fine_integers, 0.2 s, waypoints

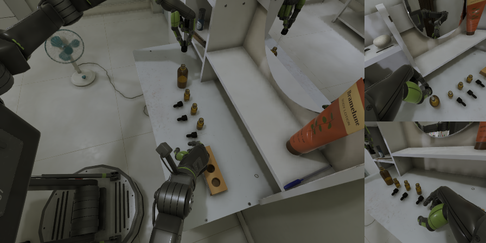R 499 55 55, -19 64 -74, 96 29 0, 17, tips 15 24 124, 15 69 125, 6 43 74, -10 40 66, -22 39 60. L 551 370 211, 2 -35 -94, -100 6 -4, 0, tips 15 -40 123, 17 -55 125, 7 -45 63, -10 -42 56, -22 -41 51. Base. Camera 428 -161 594, 13 50 -86, 98 -19 4
49929,5480,5525,-14897,-20032,-5717,1727,1469,2386,12422,1525,6879,12502,643,4348,7435,-988,4030,6629,-2160,3921,6006,55135,36981,21096,19690,-21096,3941,0,1524,-3995,12324,1697,-5514,12489,669,-4522,6340,-974,-4227,5604,-2168,-4092,5145,0,0,0

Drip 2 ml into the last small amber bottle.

49937,5492,5506,-14899,-20036,-5718,1727,1483,2374,12424,1510,6910,12505,638,4345,7441,-989,4031,6640,-2139,3922,6013,55090,37003,17868,19698,-21089,3954,0,1623,-5054,11914,1826,-4468,12051,644,-4468,6361,-984,-4210,5630,-2118,-4053,5220,-2,6,-2
